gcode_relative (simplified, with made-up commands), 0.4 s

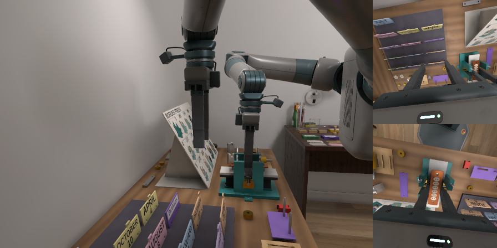R 396 34 99, 3 2 -100, -19 98 1, 35. L 470 270 228, 0 0 -100, 18 -98 0, 65. Camera 281 793 363, 39 -90 -17, -92 -39 -3

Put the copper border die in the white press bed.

T1 G91 G1 X0.3 Y-0.4 Z-11.6 A0.2 B-0.1 C0.0 S24.9
